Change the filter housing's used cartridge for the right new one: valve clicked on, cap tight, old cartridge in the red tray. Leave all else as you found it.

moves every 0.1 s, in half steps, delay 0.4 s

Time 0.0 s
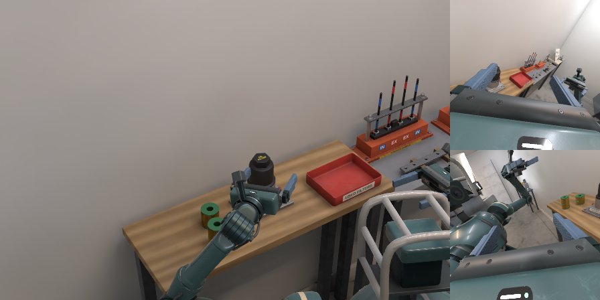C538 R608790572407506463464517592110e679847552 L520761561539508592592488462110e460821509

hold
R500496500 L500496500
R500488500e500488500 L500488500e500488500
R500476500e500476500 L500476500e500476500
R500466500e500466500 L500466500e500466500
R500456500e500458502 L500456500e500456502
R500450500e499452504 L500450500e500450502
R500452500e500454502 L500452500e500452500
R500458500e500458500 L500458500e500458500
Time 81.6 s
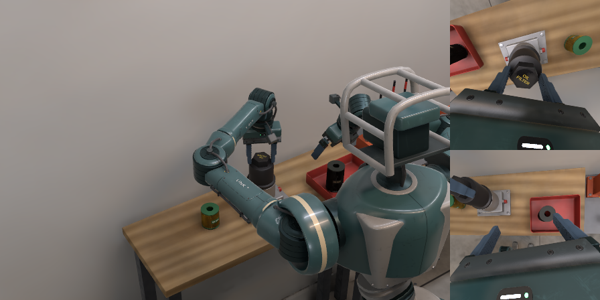C538 R565801638469588535574500567110e650785633 L517812637500600500401500484060e482761571

L500500500500386500500
L500500500502388500500
L500500500502388498500
L500500500500388498500
L500500500500388500500
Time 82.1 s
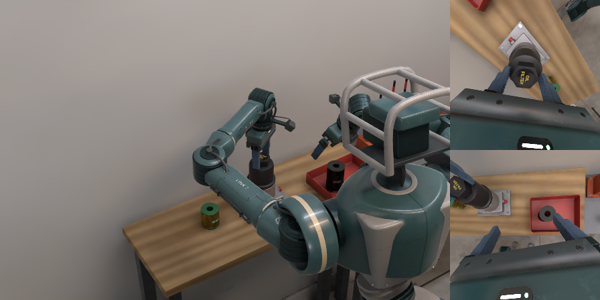C538 R565801638469588535574500567110e650785633 L517812637500600500465500406060e482761571

L500500500500388500500
L500500500502388500500
L500500500502386500500
L500500500500388500500
L500500500500388498500
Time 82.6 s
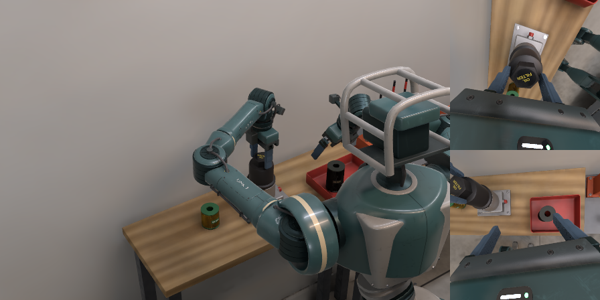C538 R565801638469588535574500567110e650785633 L516812637500600500563500423060e482760571

L500500500500388498500
L500500500500386500500
L500500500500386500500
L500500500502388500500e500488500
L500500500502388500500
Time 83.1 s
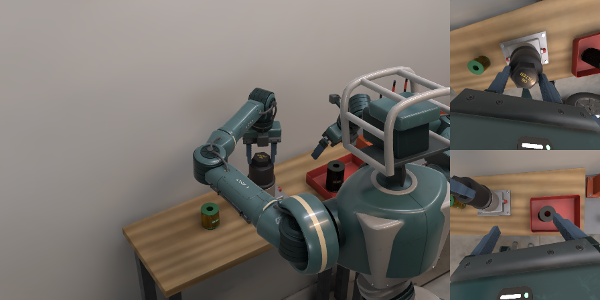C538 R565801638468588535574500567110e650785633 L517812637500600500599500516060e482760571

L500498500500394500500
L500500500500414500500
L500500500500438500500
L500500500500462500500
L500500500500478500500
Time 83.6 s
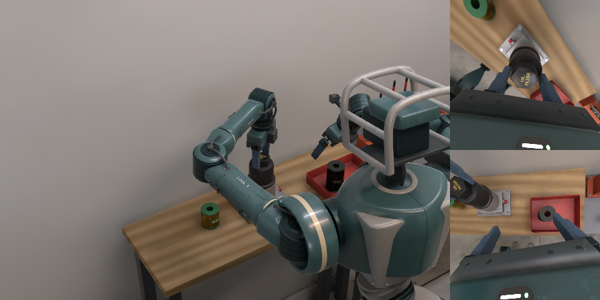C538 R565801638468588535574500567110e650784633 L517812637500600500535500594060e482758570

hold
hold
hold
L500500500500500500460
L500500500500500500460
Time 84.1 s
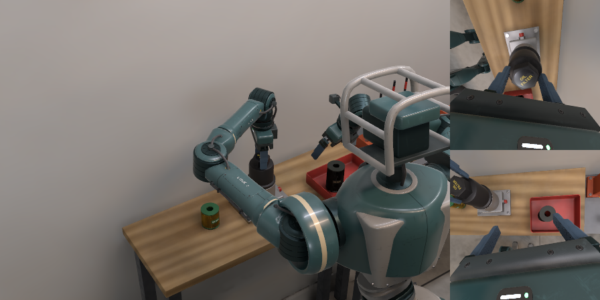C538 R565801638469588535574500567110e650785633 L516812637500600500483500599060e482758571

L500500500500500500460
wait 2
L500500500500500500460
L500500500500500500460
L500500500500500500490
L500500500500522500490
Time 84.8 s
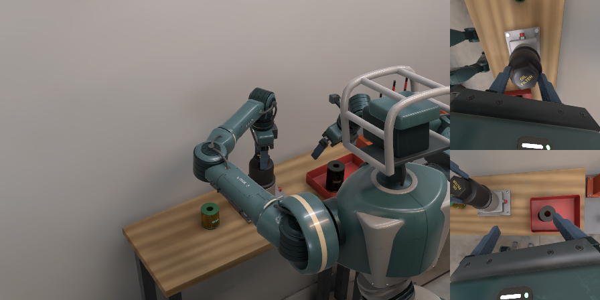C538 R565801638469588535574500567110e650784633 L517812637500600500482500598053e482758571

L500500500500564500490
L500500500500596500500
L500500500498608500500
L500500500498612500500
L500500498498612500500
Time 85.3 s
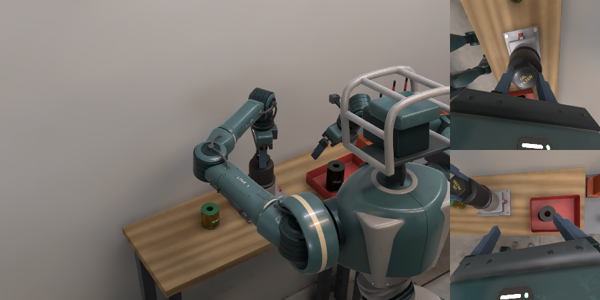C538 R565801638468588535574500567110e650785633 L517812637500600500495500600046e482758571

L500500498498612502500
L500500498498612502500
L500500498498612502500
L498500498498612502500
L498500498497614504500
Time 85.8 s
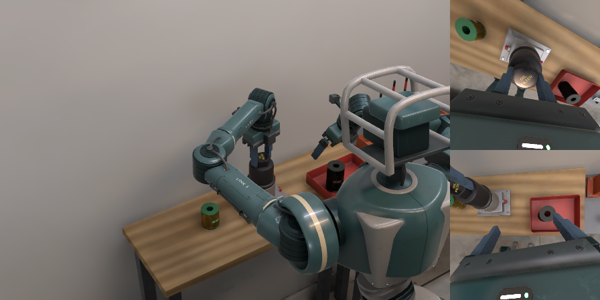C538 R565801638468588535574500567110e650784633 L517812637500600500582499558045e481759570

L498500498499612504500
L498500498499612504500
L498500498499612504500
L498500498499614504500
L498500500501614504500
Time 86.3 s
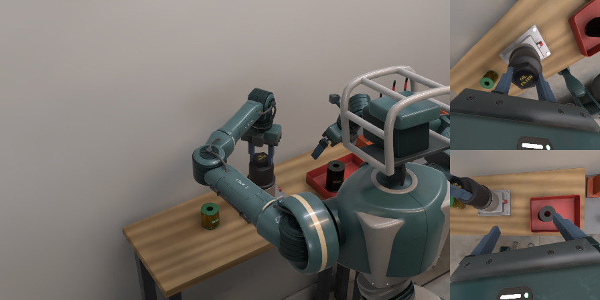C538 R565801638468588535574500567110e650784633 L517813637501600500591499458045e481761570

L498500500501612504500
L498500500501612504500
L498500500501612504500
L498500500502614502500
L498500500502612502500
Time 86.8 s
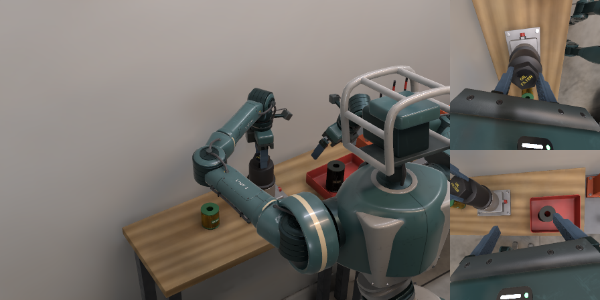C538 R565801638468588535574500567110e650784633 L517813637502600499509499400045e481761571

L498500500502612502500
L498500502502612500500
L498500502502614500500e498492498
L498500502502600500500
L500500502502574500500
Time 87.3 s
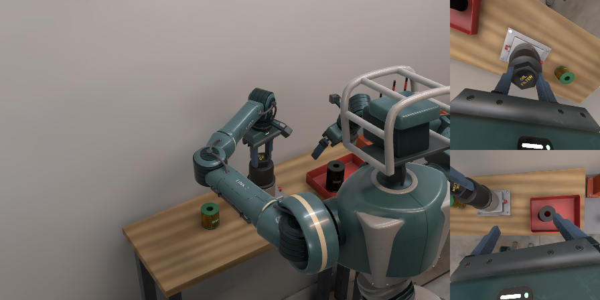C538 R565801638468588535574500567110e650785633 L517813637501600499418500442045e482762571

L500500500502548500500
L500500500502530500500
L500500500502516500500
hold
hold
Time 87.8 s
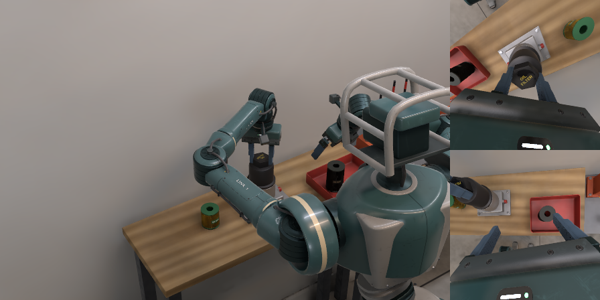C538 R565801638469588535574500567110e650785633 L517813637500600499403500524045e482761571

L500500502502500500514
hold
L500500500
hold
L500500500500492500500
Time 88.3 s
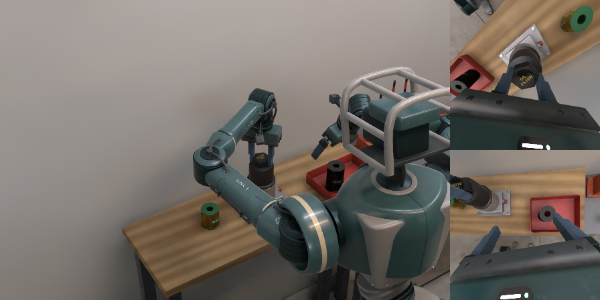C538 R565801638468588535574500567110e650785633 L517813637500600499406500534045e482761571

L500500500500458500500
L500500500500418500500
L500500500500396498500
L500500500502390498500
L500500500502388500500
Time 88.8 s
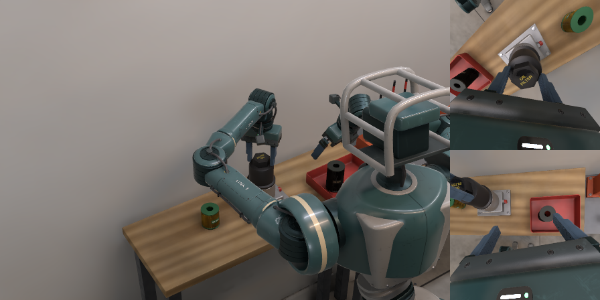C538 R565801638469588535574500567110e650785633 L517813637500600500404500528059e482761571

L500500500500388500500
L500500500500388498500
L500500500500388498500
L500500500500388500500
L500500500500388500500
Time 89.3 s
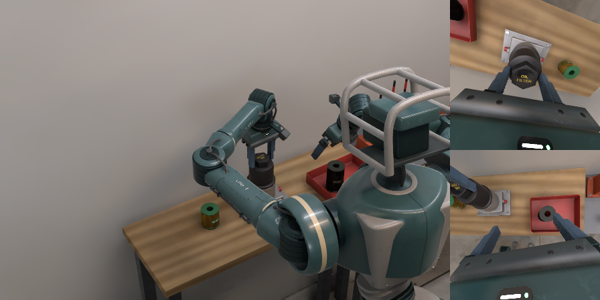C538 R565801638469588535574500567110e650785633 L517813637500600500423500436059e481761571

L500500500502388500500
L500500500502388500500
L500500500500388500500
L500500500500392498500
L500500500500412500500
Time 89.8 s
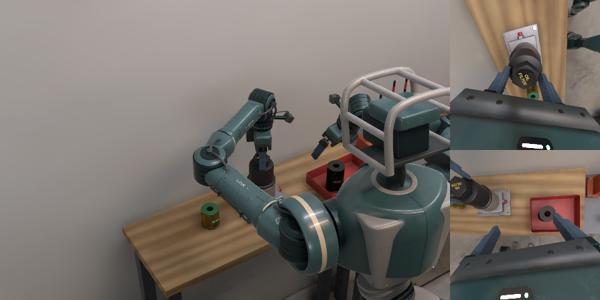C538 R565801638468588535574500567110e650785633 L517813637500600500517500401059e482761571

L500500500500438500500
L502500500500462500500
L500500500502480500500
L500500500500492500500
hold
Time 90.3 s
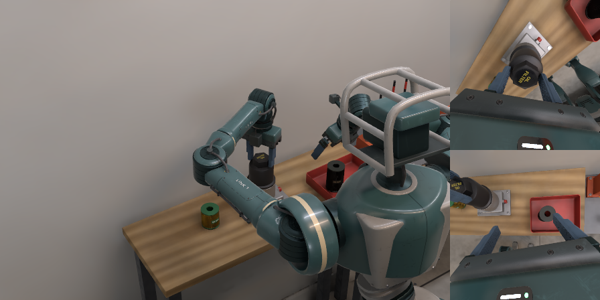C538 R565801638469588535574500567110e650785633 L516813637500600499588500453059e482761571

L500500500500500500500
L500500500500500500460
L500500500500500500460
L500500500500500500460
L500500500500500500460
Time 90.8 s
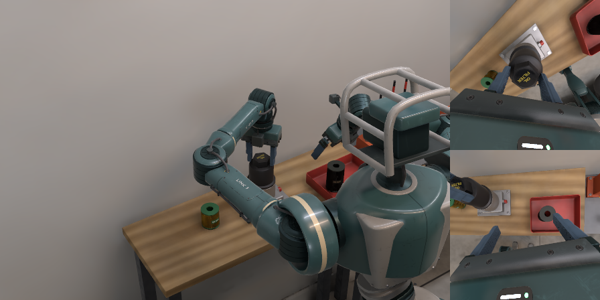C538 R565801638469588535574500567110e650785633 L517813637500600500594500466059e482761571

L500500500500506500490
L500500500500542500490
L500500500500582500490
L500500500500602500500
L500500500500606500500
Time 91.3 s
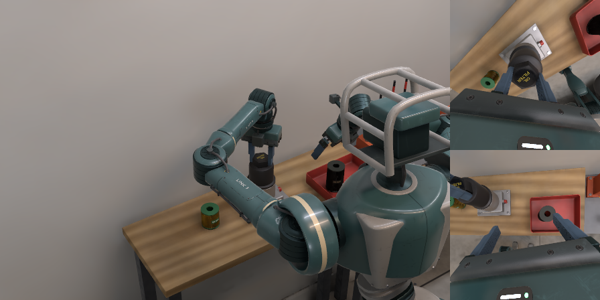C538 R565801638468588535574500567110e650785633 L517813637500600500594500466046e482761571

L500500500500606500500e500492500
L500500500500608502500
L500500500500608502500
L500500500500606502500
L500500500500606502500
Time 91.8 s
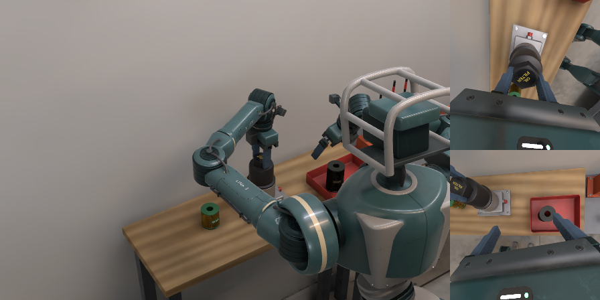C538 R565801638469588535574500567110e650785633 L517813637500600500541500409045e481761571

L500500500500608502500
L500500500500608502500
L500500498500604502500
L500500498500590502500
L500500498500574502500
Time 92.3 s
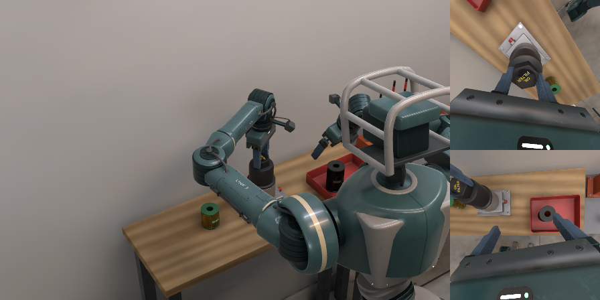C538 R565801638469588535574500567110e650785633 L517813637501600500446500416045e481761571

L500500498500556502500
L498500498500544502500
L498500498500532502500
L498500498500522502500
hold
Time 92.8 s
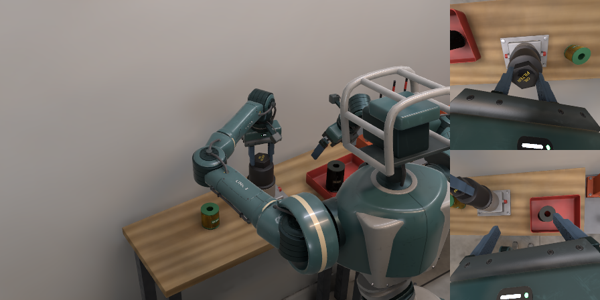C538 R565801638469588535574500567110e650785633 L517813637501600500402501481045e481762571

hold
L498500498500506502500
L498500498500502502524
L498500498500500502500
L500500500
hold
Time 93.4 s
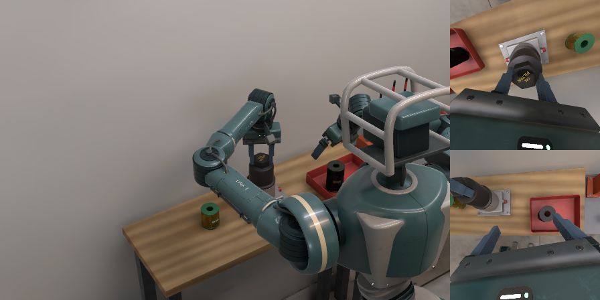C538 R565801638468588535574500567110e650785633 L517813637501600500400501497045e482762571

hold
hold
L500494500500500500540
L500470500
L501444496502498500500
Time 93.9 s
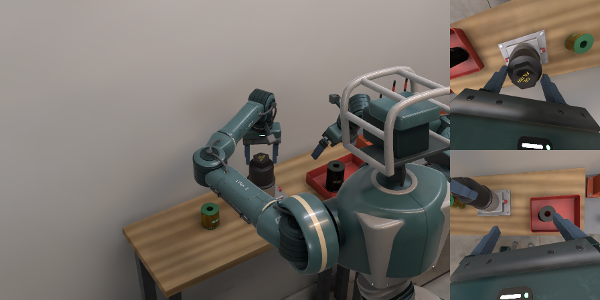C538 R565801638469588535574500567110e650785633 L517813637500600499400500497069e482762571

L503432482508486501500
L504434466512472500500
L504452452518458499500
L506468442523450496500
L507476436523448494500
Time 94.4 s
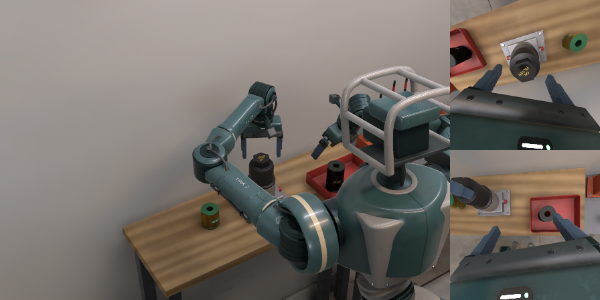C538 R565801638468588535574500567110e650785633 L517805636500600501400500496095e482759571

L507478436524446492500
L507478436524446490500
L507478438524448488500
L507482446521456487500e476486453
L506486456516464489500e482488462
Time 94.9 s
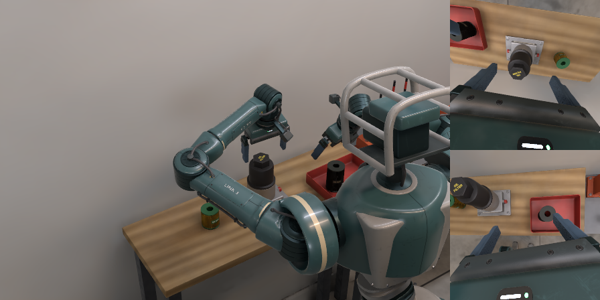C538 R565801638468588535574500567110e650785633 L518794622498598520411507456109e471754558

L502492476509480494500
L501498492
L500500500
hold
hold
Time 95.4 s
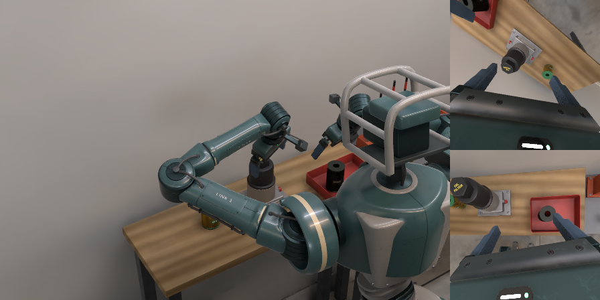C538 R565801638468588535574500567110e650784633 L520789607495593537436526427109e463751545

hold
hold
hold
hold
hold
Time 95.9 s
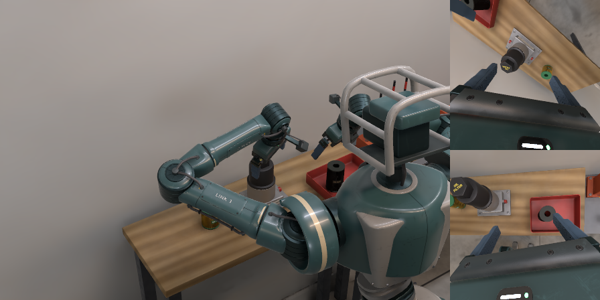C538 R565801638469588535574500567110e650784633 L520789607495593537437526427109e463751544

hold
hold
hold
hold
hold
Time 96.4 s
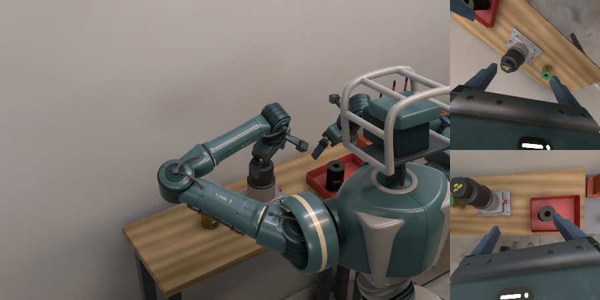C538 R565801638469588535574500567110e650784633 L520789607495593537437526427109e463751544

done
